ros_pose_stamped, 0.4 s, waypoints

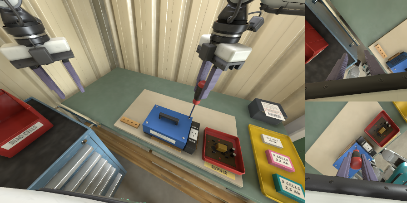R 456 -122 262, 0 0 -100, -94 -33 0, 29. L 399 350 256, 0 0 -100, 68 -74 0, 53. Base. Head 8 45. Camera 150 11 498, 70 10 -71, 14 -99 0
right_pose: {position: {x: 0.4561, y: -0.1220, z: 0.2617}, orientation: {x: -0.817, y: 0.577, z: 0.000, w: 0.001}}
right_gripper: {position: 0.0286}
left_pose: {position: {x: 0.3995, y: 0.3496, z: 0.2560}, orientation: {x: 0.932, y: 0.362, z: 0.001, w: 0.001}}
left_gripper: {position: 0.0535}
base: {forward: 0.0000, left: 0.0000, turn_left: 0.000}
head: {pan: 0.138, tilt: 0.787}

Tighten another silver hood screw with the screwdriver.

right_pose: {position: {x: 0.4540, y: -0.1212, z: 0.2576}, orientation: {x: -0.464, y: 0.886, z: 0.001, w: -0.002}}
right_gripper: {position: 0.0000}
left_pose: {position: {x: 0.3998, y: 0.3493, z: 0.2562}, orientation: {x: 0.933, y: 0.361, z: 0.000, w: 0.000}}
left_gripper: {position: 0.0527}
